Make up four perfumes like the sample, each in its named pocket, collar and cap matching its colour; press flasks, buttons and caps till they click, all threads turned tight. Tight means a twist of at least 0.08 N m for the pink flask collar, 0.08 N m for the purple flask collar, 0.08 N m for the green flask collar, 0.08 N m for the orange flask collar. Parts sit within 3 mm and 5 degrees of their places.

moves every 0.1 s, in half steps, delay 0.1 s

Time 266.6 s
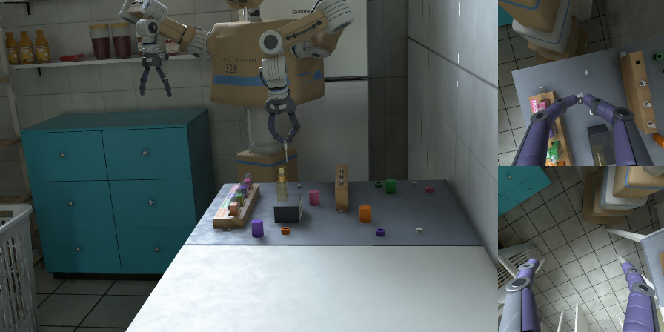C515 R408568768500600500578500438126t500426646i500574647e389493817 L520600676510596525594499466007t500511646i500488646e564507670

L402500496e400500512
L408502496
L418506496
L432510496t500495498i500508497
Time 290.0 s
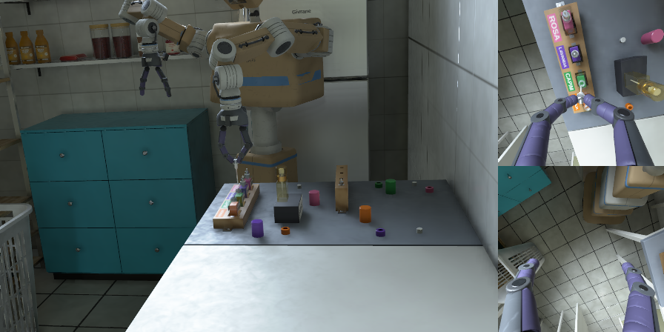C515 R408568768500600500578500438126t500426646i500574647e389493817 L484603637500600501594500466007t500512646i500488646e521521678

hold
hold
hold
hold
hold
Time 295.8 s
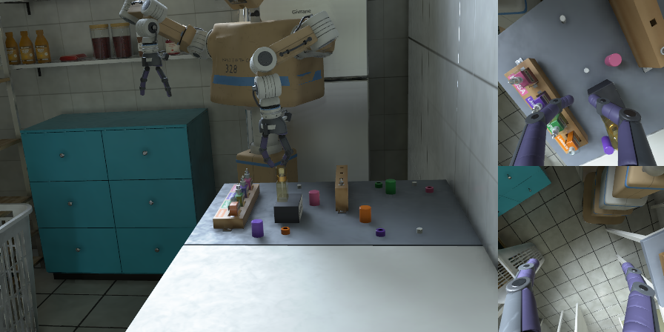C515 R408568768500600500578500438126t500426646i500574647e389493818 L517611647506599509577501436022t500520646i500481646e554518667

L604496490506526492500
L602498482506526492500
L598500476506526492500
L592502470504526492500e516496502
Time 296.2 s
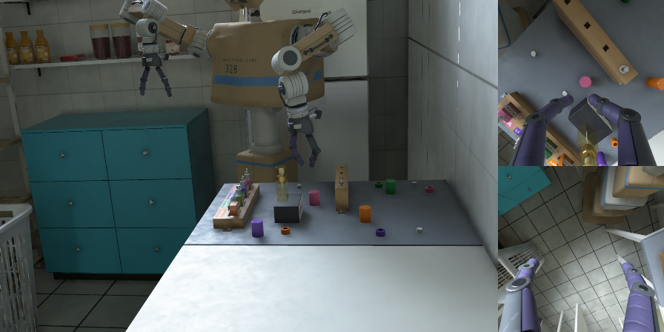C515 R408568768500600500578500438126t500426646i500574647e389493818 L538611645513598512564501423022t500520646i500481646e566517667

L580504468502524492500
L564506468502522492500
L550512474502520492500e492520496
L530516486502516494500e488526494
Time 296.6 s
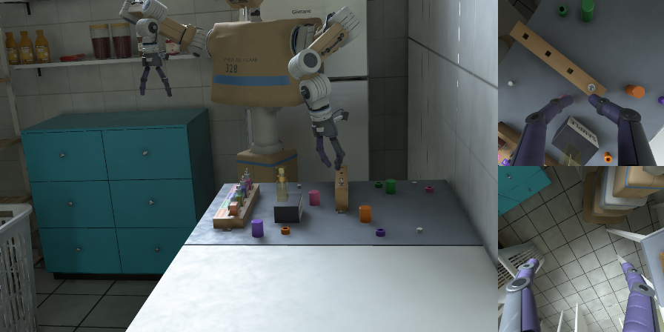C515 R409568768500600500578500438126t500426646i500574647e388493817 L556613638520597512549501413022t500520646i500481646e569517667

L514520496500510496500
L504512500
hold
hold
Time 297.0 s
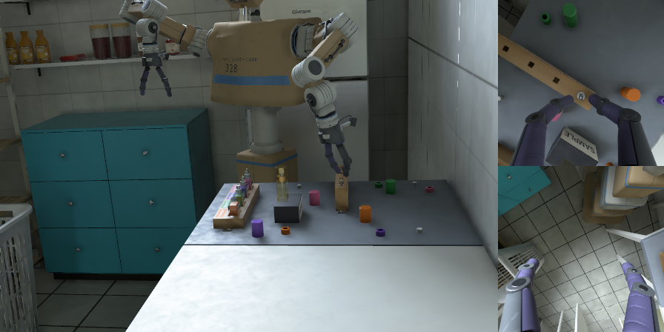C515 R409568768500600500578500438126t500426646i500574647e388493817 L560617635523597511542501409022t500520646i500481646e568521667

hold
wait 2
L496496502
L494496502
hold
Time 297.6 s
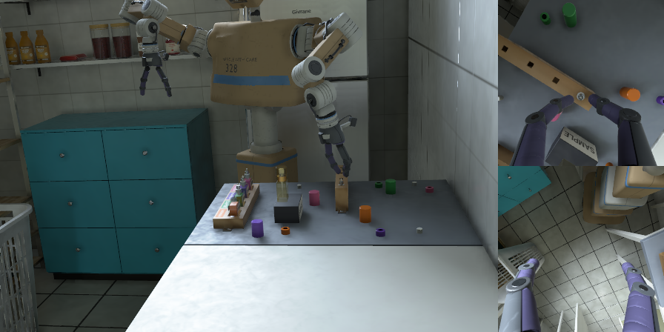C515 R409568768500600500578500438126t500426646i500574647e388493817 L560617635523597511542500409022t500520646i500481646e568521667

hold
hold
L500504504
L500510504
L502514504
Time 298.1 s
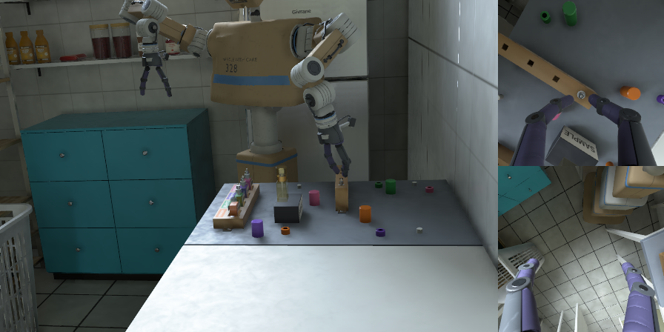C515 R409568768500600500578500438126t500426646i500574647e388493817 L559617635524597511542500409022t500520646i500481646e568521667

L500514502e494524498
L500516502e492522498
L502518504t500496500i500504500
L502516504
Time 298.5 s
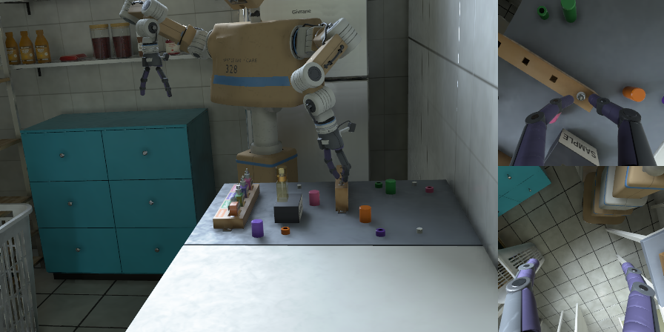C515 R409568768500600500578500438126t500426646i500574647e389493818 L559621635524597511542500409022t500520646i500481646e567525666

L500510504t500496500i500504500
Lt500496500i500504500
Lt500496500i500504500
Lt500496500i500504500
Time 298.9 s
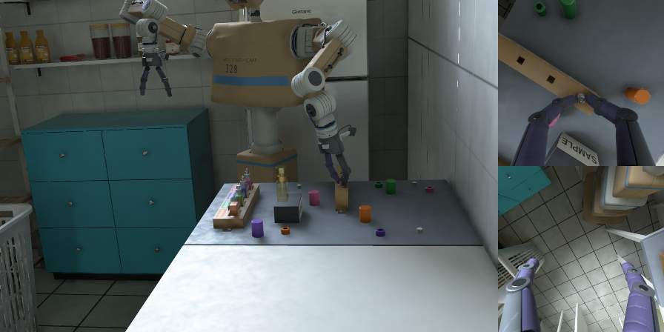C515 R409568768500600500578500438126t500426646i500574647e389493817 L559623635524597511542500409014t500515646i500485646e567526666

Lt500496500i500505500
Lt500499499i500503499
Lt500496498i500508497
Lt500494497i500510495
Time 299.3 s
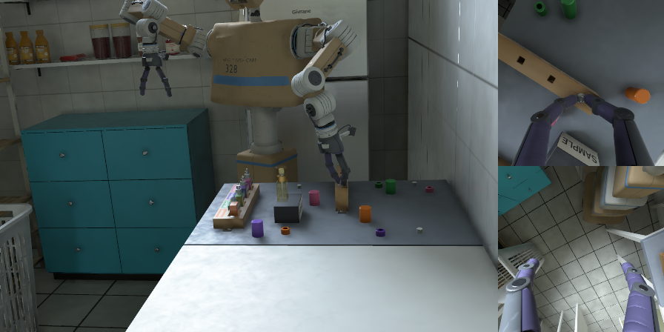C515 R408568768500600500578500438126t500426646i500574647e389493817 L559623635523597511542500409009t500513646i500487647e567526666

Li500509496
L500496502
L500480504i500507497
L500458504t500495499i500506498
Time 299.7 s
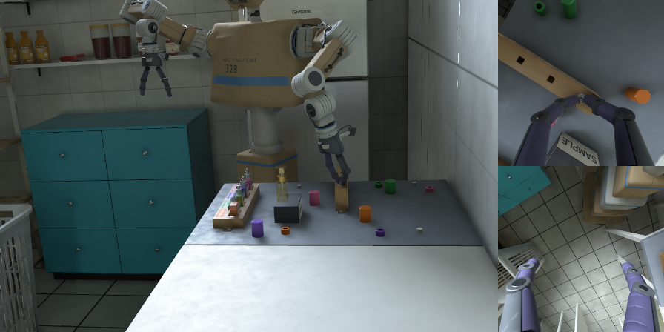C515 R409568768500600500578500438126t500426646i500574647e389493817 L559624635524597511542500409007t500513645i500489646e567526666

L500432504t500497499i500503499
L500420504500504500500i500504499
L488424508500520500500
L470440512500542500500i500506498
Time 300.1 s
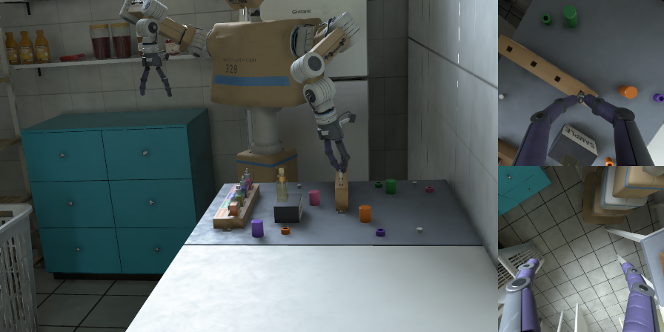C515 R409568768500600500578500438126t500426646i500574647e389493817 L559612635523597510541500409008t500512646i500488646e570519667

L444460518500558498500t500496499i500507498
L422474522502568498500t500497499i500506498
L406482520502572500500t500498499i500504498
L402484516500574500500t500497499i500505498
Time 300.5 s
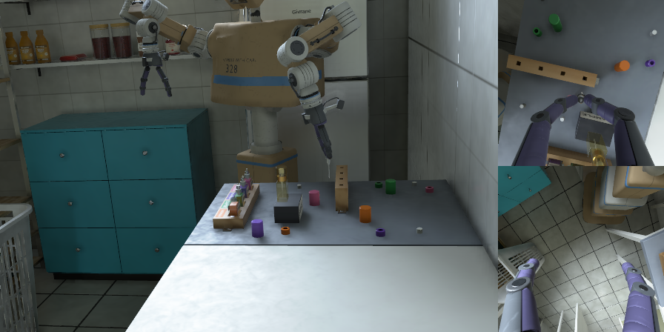C515 R409568768500600500578500438126t500426646i500574647e389493817 L548603638526597501503500400008t500513646i500488647e567512668

L400488512500574500500t500496499i500506498e432480506
L398490504500574502500t500495498e426480510
L400490494500574502500i500508497e428486512
L400492486500574502500t500495498i500509497
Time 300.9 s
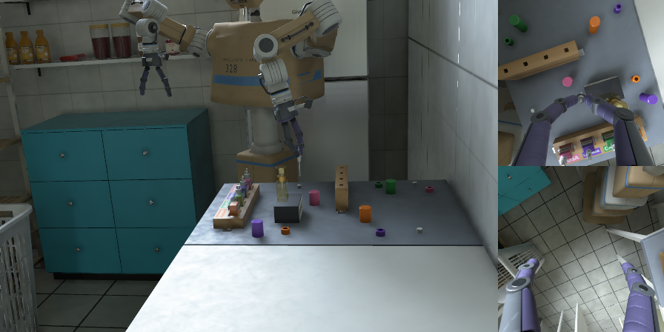C515 R408568768500600500578500438126t500426646i500574647e388493817 L527601639523597488451500413008t500512646i500488646e553508670

L400494478500574502500t500495498i500510496e434510510
L404496470500574502500t500494498e440522508
L408496462498576502500e448530506
L414498456498574502500e448536508
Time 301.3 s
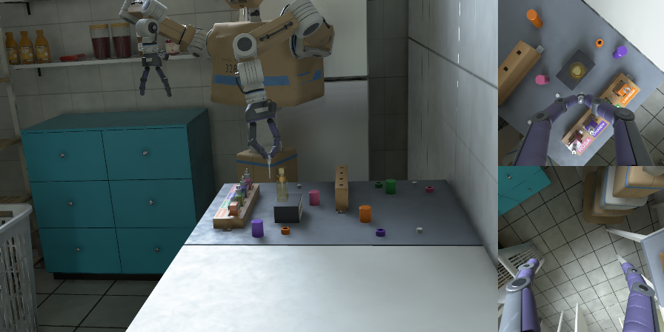C515 R408568768500600500578500438126t500426646i500574647e389493817 L505600634513597478413501451007t500512646i500488646e540509672

L422502452498572502500e444542510
L428506452498570502500e442548514
L444508456498564502500e450550514
L458512462498560502500e454552516
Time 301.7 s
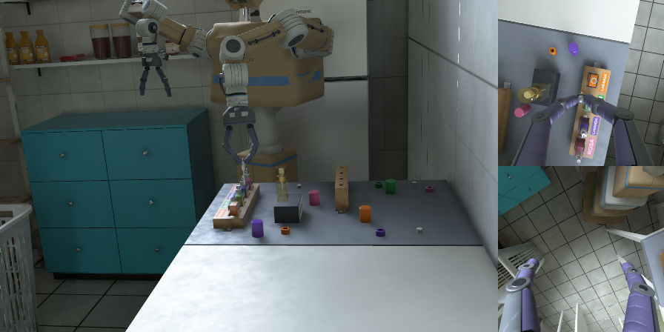C515 R408568768500600500578500438126t500426646i500574647e389493818 L488601624501597475400501500007t500512646i500488646e529517674

L478516476498544502500
L494520490498526502500
L502512498498512502500t500495498i500508497
L504504502t500497499i500505498
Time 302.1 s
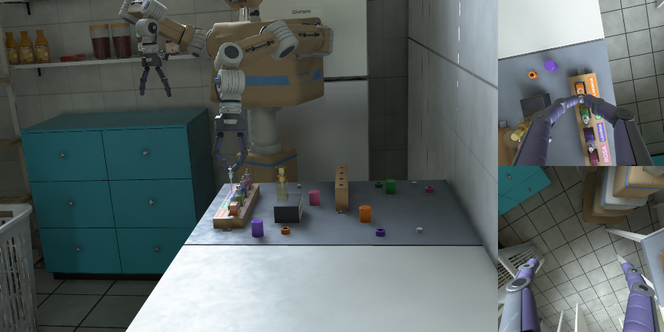C515 R408568768500600500578500438126t500426646i500574647e388493818 L481604619492597476405500532007t500512646i500488646e523524676

Lt500498499i500504498
hold
hold
hold
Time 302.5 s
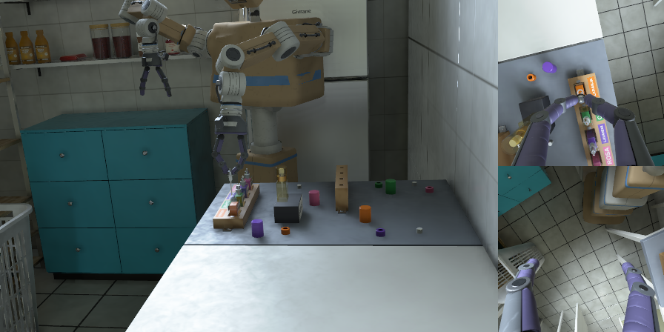C515 R408568768500600500578500438126t500426646i500574647e388493818 L481605619491597476406500534008t500513646i500488646e524524676

L506498504
L508498504
L508498504
hold
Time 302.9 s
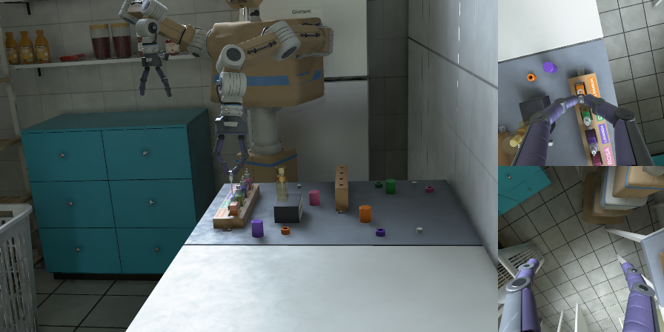C515 R408568768500600500578500438126t500426646i500574647e388493818 L481605618491597475406500534008t500513646i500488646e524524676

hold
L506502506498500500500
L506506506496500502500
L506502504496500504500
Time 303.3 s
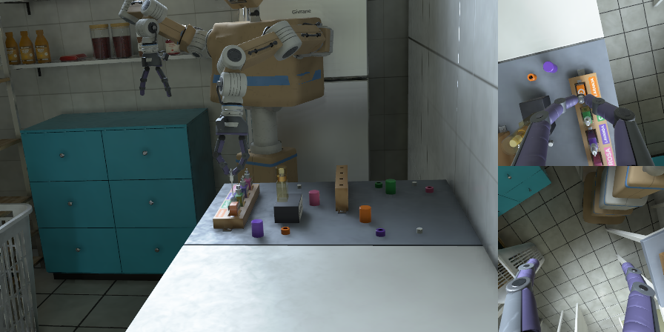C515 R408568768500600500578500438126t500426646i500574647e388493818 L481606619491596475406500534008t500513646i500488646e525524675

hold
hold
L502498504
hold
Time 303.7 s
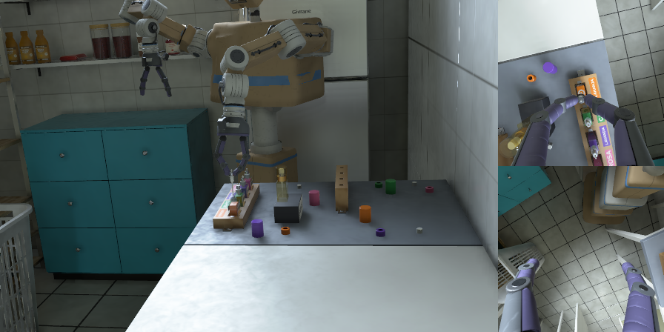C515 R408568768500600500578500438126t500426646i500574647e388493818 L482606619489596473406499534008t500513646i500488646e528523674

hold
L504510504504500504500
L506524504506500506500
L506534504
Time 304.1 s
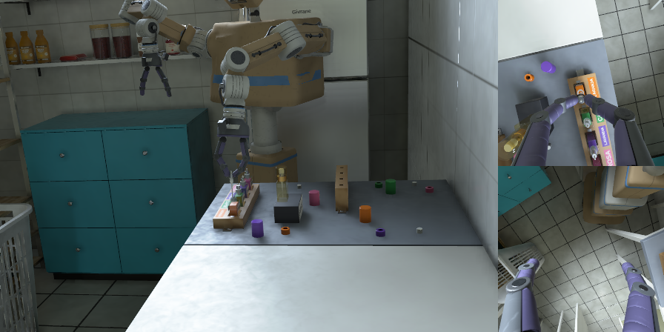C515 R408568768500600500578500438126t500426646i500574647e388493818 L482608619488596475406497534008t500513646i500488646e529524673

L504536502
L502534504500500502500
L502528504
L504522504
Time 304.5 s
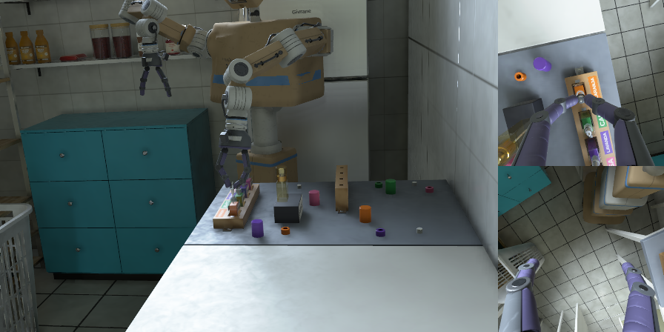C515 R408568768500600500578500438126t500426646i500574647e388493818 L482616619486596477406495534008t500513646i500488646e528529673

L504518502
L504516504
L502514504
L502510504
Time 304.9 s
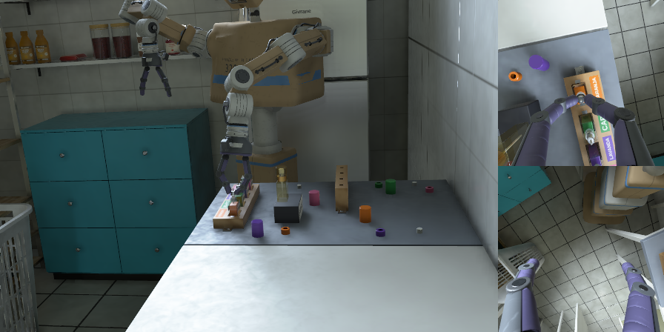C515 R408568768500600500578500438126t500426646i500574647e388493818 L482620619486596476406495534008t500513646i500488646e528532673

L502506504
L504502504
L504500504
hold
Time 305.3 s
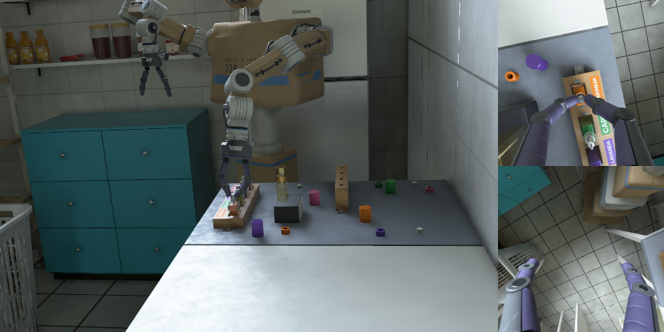C515 R408568768500600500578500438126t500426646i500574647e388493818 L482622619486596476406495534008t500513646i500488646e527534674

hold
Lt500498500i500502500
Lt500501500i500500501
Lt500502500i500498500
Lt500504500i500496500
Lt500505500i500495499
Li500496500
Li500497500
hold
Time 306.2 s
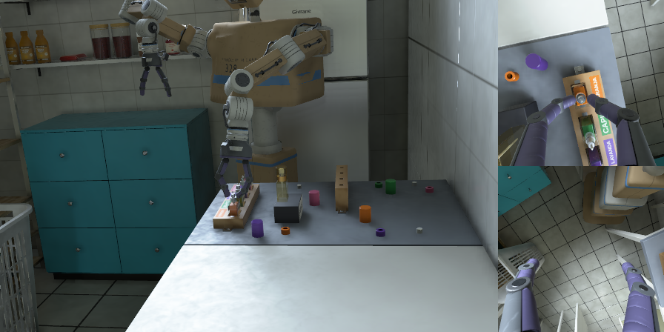C515 R408568768500600500578500438126t500426646i500574647e388493818 L482622619486596476406495534019t500518646i500483646e527534674

hold
hold
L504476504500496500500t500506500i500493500
L508458508500488500500
L522458524500464498500t500505500
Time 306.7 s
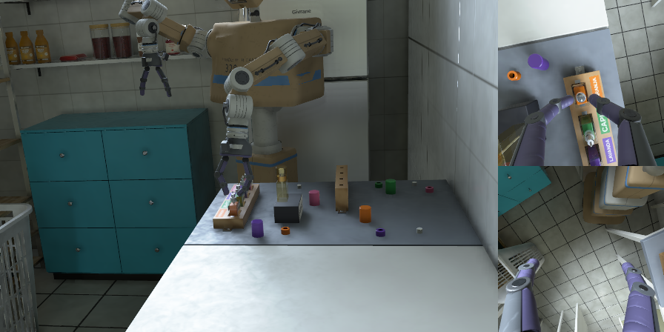C515 R408568768500600500578500438126t500426646i500574647e388493818 L482619619487596476405495532027t500522646i500479646e527533674

L542470544500440498500
L560480560502428498500
L572484570502426498500
L580488572502426498500
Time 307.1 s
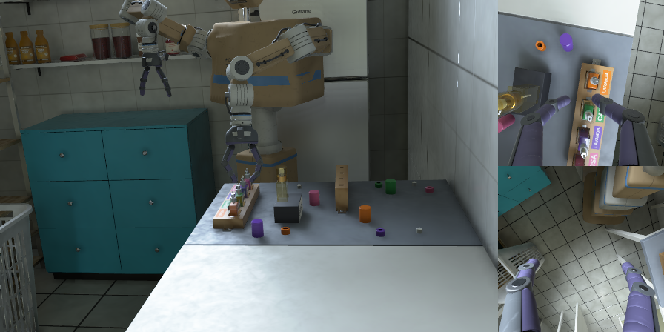C515 R408568768500600500578500438126t500426646i500574647e388493818 L491614628498596473401496490034t500525646i500475646e535527670

L580492570500432498500e536482492
L584496568502432498500e530468496
L588496566504432498500e524460500
L588498562504434498500e526468500
